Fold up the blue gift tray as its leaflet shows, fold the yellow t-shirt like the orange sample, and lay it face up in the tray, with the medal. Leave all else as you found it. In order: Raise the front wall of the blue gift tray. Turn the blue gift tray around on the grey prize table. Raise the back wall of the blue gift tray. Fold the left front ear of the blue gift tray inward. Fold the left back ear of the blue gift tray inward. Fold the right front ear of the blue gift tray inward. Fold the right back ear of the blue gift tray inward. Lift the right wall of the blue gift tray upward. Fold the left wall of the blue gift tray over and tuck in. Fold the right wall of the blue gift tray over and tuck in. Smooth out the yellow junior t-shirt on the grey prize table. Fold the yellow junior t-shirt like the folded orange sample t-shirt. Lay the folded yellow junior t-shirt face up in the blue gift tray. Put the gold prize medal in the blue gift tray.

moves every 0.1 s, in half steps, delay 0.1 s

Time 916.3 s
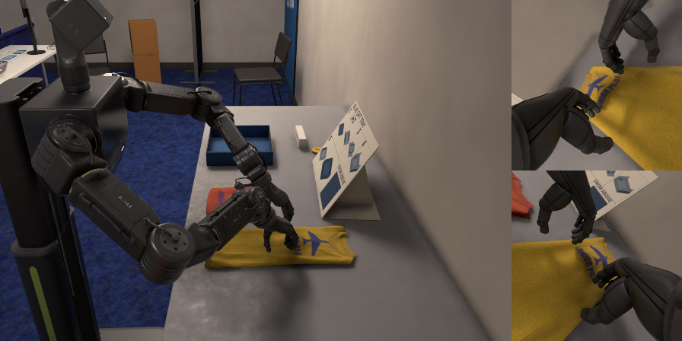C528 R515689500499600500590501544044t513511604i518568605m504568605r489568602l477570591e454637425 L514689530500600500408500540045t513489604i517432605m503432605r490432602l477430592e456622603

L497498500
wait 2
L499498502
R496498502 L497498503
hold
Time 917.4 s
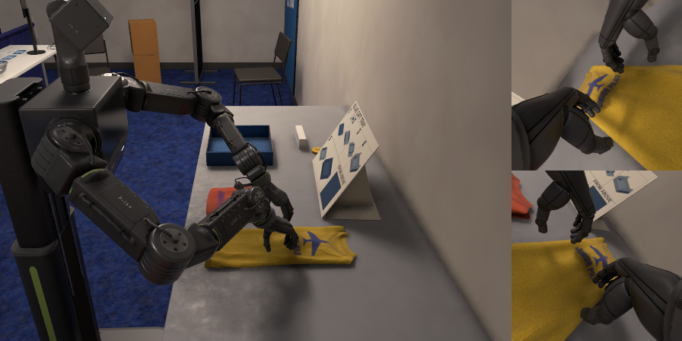C528 R514689500500600500590500544044t513511604i518568605m504568605r489568602l477570591e454637425 L514689531500600500408500540045t513489604i517432605m503432605r490432602l477430592e456622603

R498530496 L498532490
R497532495 L498530490
R497530495 L496528492
R498520496 L497520495
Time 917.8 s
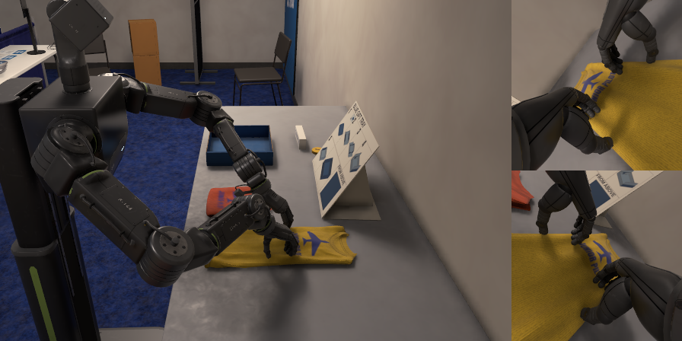C528 R514694499500600499590500544044t513511604i518568605m504568605r489568602l477570591e453639425 L514694529500600500408500540045t513489604i517432605m503432605r490432602l477430592e456625600

hold
hold
hold
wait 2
L498500499
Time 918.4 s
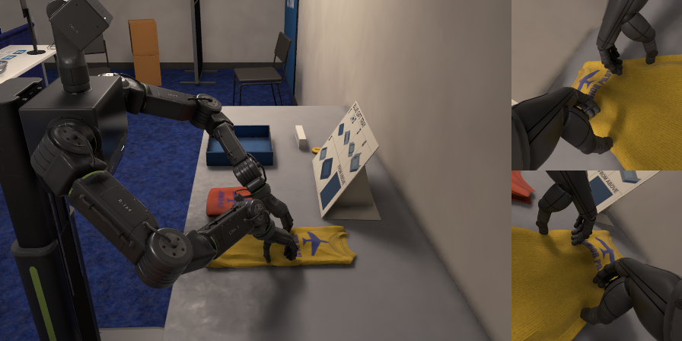C528 R514697498500600499590500544044t513511604i518568605m504568605r489568602l477570591e452640426 L514697528500600500408500540044t513489604i517432605m503432605r490432602l477430592e456627599

hold
Lt499501501
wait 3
Lt501499499
R497500500
R497502500 L497502500
R497504500 L497504500
R497506500
R500506500 L500502500
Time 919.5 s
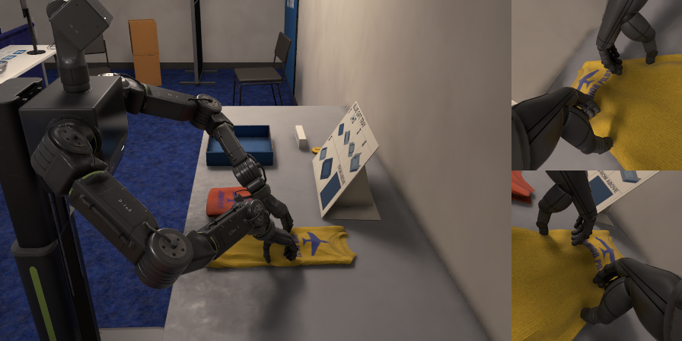C528 R514697498500600500590500544044t513511604i518568605m504568605r489568602l477570591e452641426 L514698528500600500408500540044t513489604i517432605m503432605r490432602l477430592e456627599

R500508500 L500502500m500501500
L498504499
R498506499m499501500 Li500501500
R498506499500500500500 Lt500500501
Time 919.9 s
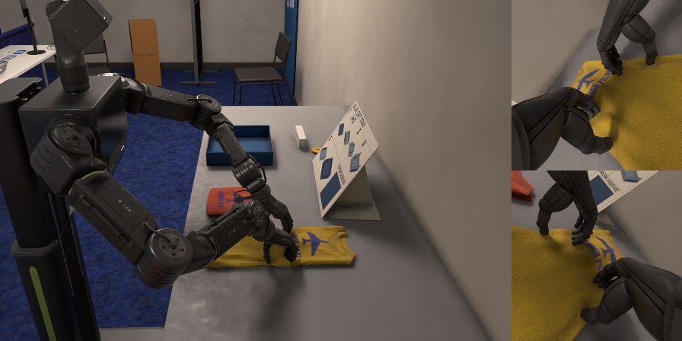C528 R515698499501600500590500544044t512511604i518568605m504567605r489568602l477570591e452641426 L514698528500600500408500540044t513489604i517432605m503432605r490432602l477430592e456627599

L499504502
Rm500501501
R498504499
Li501501500
Rm500502501
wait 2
R498504499t500505500i500495500m500495500r500495500l500494500 Lt500496500i500505500m500505501r500505500l500504500
R498502499 L499502502
Rt500505500i500495500m500495500r500495500l500494500 Lt500495500i500505500m500505500r500505500l500504500
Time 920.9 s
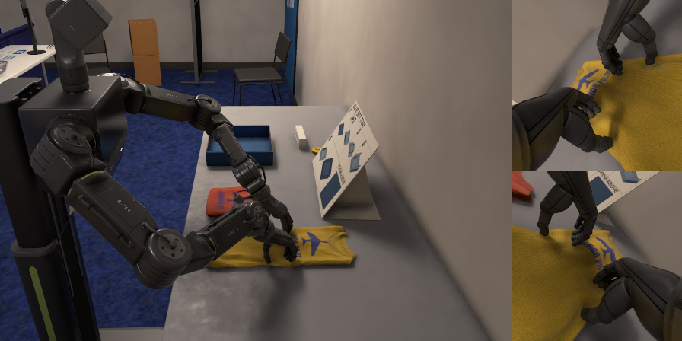C528 R515698499501600500590499544040t512513604i518566605m503565605r489565602l477566592e452641426 L514698528501600500408501540041t513488605i518434605m503435605r490435602l477433592e456628599

Rt500504500i500495500m500495500r500494500l500494500 Lt500495500i500505500m500506500r500505500l500504500
R498504499t500504500i500495500m500495500r500494500l500495500 L497504500t500495500i500506500m500506500r500505500l500504500
Rt500504500i500495500m500495500r500494500l500495500 Lt500494500m500505500r500505500l500504500
Rt500504500i500495500m500495500r500494500l500495500 Lt500494500i500506500m500506500r500505500l500504500
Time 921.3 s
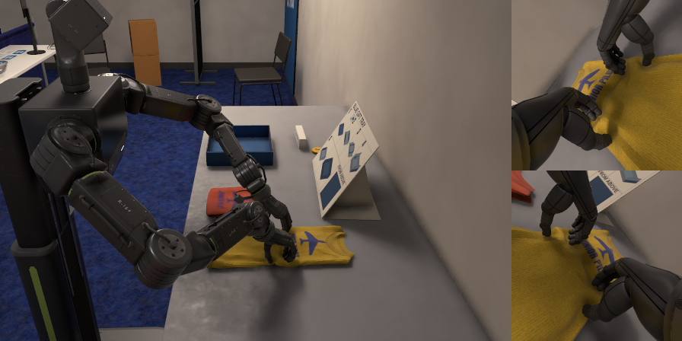C528 R515698499501600500590499544031t513517604i518561605m503560605r489559602l477560591e452641426 L514698528501600500408500540032t513484605i518439606m503440606r490440602l477437592e456627599

R497506497t500504500i500495500m500495500r500494500l500495500 Lt500493500i500506500m500506500r500505500l500504500
Rt500504500i500495500m500495500r500494500l500495500 Lt500493499i500506500m500505500r500505500l500505500
Rt500505500i500495500m500495500r500494500l500495500 Lt500493500i500506500m500506500r500505500l500505500
Rt500505500i500494500m500495500r500494500l500496500 Lt500493500i500507500m500506500r500505500l500505500
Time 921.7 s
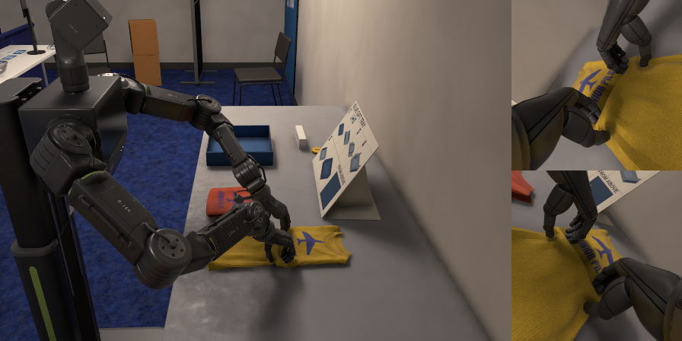C528 R515698499501600500590499544023t513521605i518556605m503555605r489552603l477554592e452641426 L514698528501600500408500540020t513478605i518445606m503447606r490446602l477442592e456627599

Rt500505500i500494500m500495500r500494500l500496500 Lt500494500i500507500m500506500r500505500l500505500
Rt500505500i500494500m500495500r500494499l500496500 Lt500492499i500508499m500506499r500505500l500505500
R498506499t500506500i500493500m500495500r500494499l500496500 L499506502t500491499i500509499m500506499r500505500l500505500
Rt500506500i500493500m500495500r500494500l500495500 Li499509498m500506499r500505500l500505500
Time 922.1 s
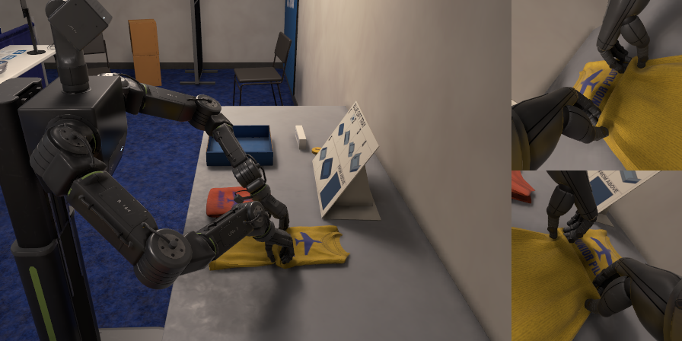C528 R515698499501600500590499544013t513525605i518551606m503550605r489545603l477549592e452641426 L514698528501600500408501540009t513473605i518451606m503452606r490452602l477448592e456627599

R497506497t500507500i500492499m500494500r500495500l500495500 Lt500497499i499505499m500506500r500505500l500505500
R497506497t500508499i500496498m500494499l500495500 L499504502i499502499m500507499r500506500l500505500
Rt500505499m500493500l500495500 Lt501486496i499507498m500504498l500507500
Rt500512496i499492497m500496498l500497500 Lt503471489i499515494m501506496
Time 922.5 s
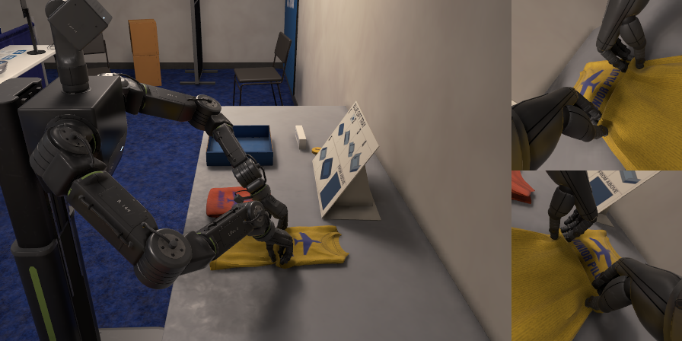C528 R515698499501600500590499544006t513527606i518547606m503546606r489539602l477543592e452641426 L514698528501600500409501540005t513472606i518455606m503456607r490459603l477454592e456627599

Rt502527489i498484495m501493496 Lt505460478i498522489m501510493
Rt505538480i498478491m501491494 Lt506458475i496523488m501512493
Rt506541475i498477488m501489493 Lt505457474i494523488
Ri499477488 Li496524487r500501499
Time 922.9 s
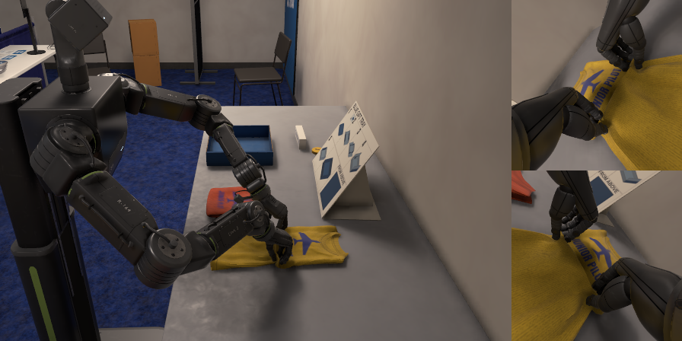C528 R514698499501600500590499545002t513530605i517544606m503544605r489538602l477540592e452641426 L514698528500600500409500540001t514469605i519456606m502457605r490461603l477460592e456627599

Li496525487
Rm501488494 L499506502
R498504499
R498498499 L499498502
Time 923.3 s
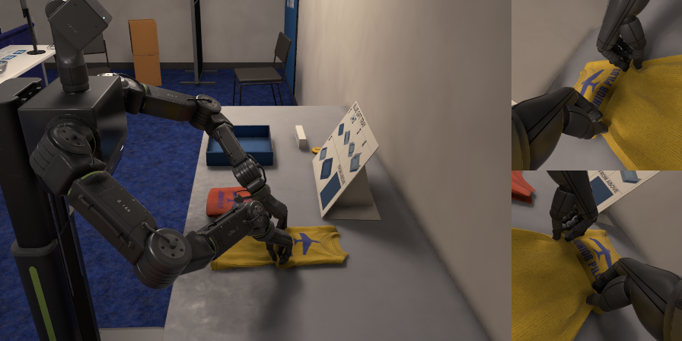C528 R514698499501600500590499544001t514531605i518544606m506544606r489538602l477540592e452641426 L514698528500600500409500540000t515469606i519456606m507456605r490462602l477460592e456627599

R498484499 L500486503
R500472497 L500472503
R500462497 L499462502
R496458499 L496458502499500502500
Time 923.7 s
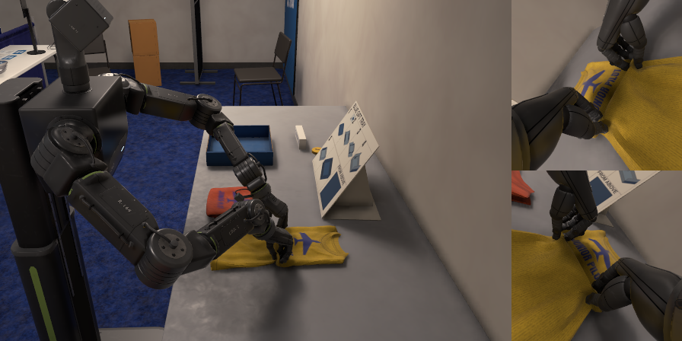C528 R515696498500600500590500544001t514531605i518544606m508545606r489538602l477540592e452640425 L514696528500600500408500540000t515469605i519455606m507456606r490461602l477460592e456627599

R496458499 L497458503
R498458499 L499460502
R500460497 L499462502
R498460499 L499460502
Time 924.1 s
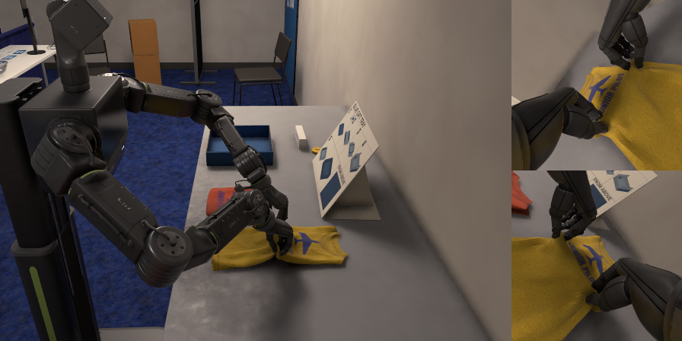C528 R514689498501600500590499544001t514531605i518544606m508545606r489538602l477540592e453638424 L514689529500600500408500540000t515468605i519455606m507456606r490462602l477460592e456623601

R498460499499500502500 L497460503
R497466500 L499466502
L499480502
R498490499
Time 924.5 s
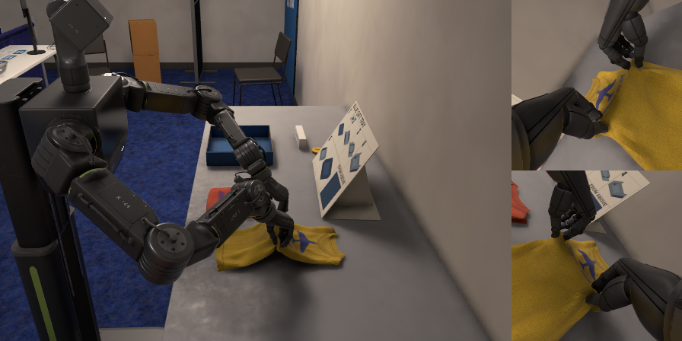C528 R514682498500600500590500544001t514531605i518544606m508545606r489538602l477540592e454635423 L514682529500600500408500540000t515468605i519455606m507456606r490462602l477460592e456620603

hold
R498498499
hold
hold
R497484500 L497484500e505488497
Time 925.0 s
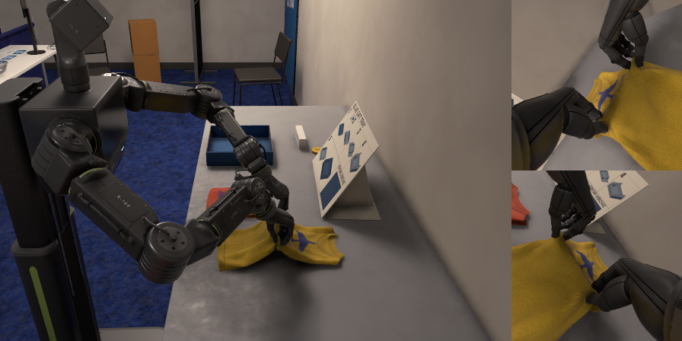C528 R515681498500600499590500544001t514531605i518545606m508545606r489538602l477540592e454635423 L514681529500600500408500540000t515468605i519455606m507456606r490462602l477460592e456620603

R497468500 L497468500e505476504
R499456502 L497456500
R497454500 L497454500
R498454499 L497452500
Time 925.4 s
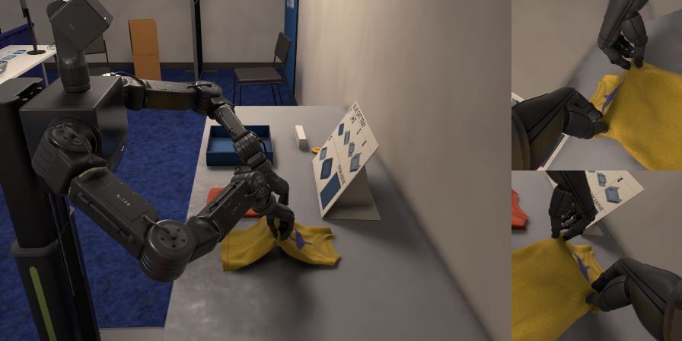C528 R515676498500600499590500544001t514531605i518544606m508545606r489538602l477540592e455633422 L514676529500600500408500540000t515468605i519455606m507456606r490462602l477460592e457617604

R497454500e510476498 L497454500
R498454499e510476498 L497452500
R497454500e510476498 L497454500
R497454500502500501500 L498454499
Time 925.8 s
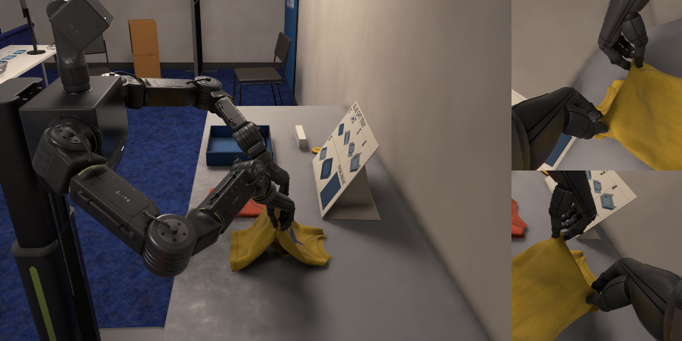C528 R515668498500600499590500544001t514531605i518544606m508545606r489538602l477540592e456630422 L514669529500600500408500540000t515468605i519455606m507456606r490462602l477460592e457612605

R499454502 L498454499
R499454502 L497454500
R497454500e511470499 L497452500
R497452500e512456495 L497454500
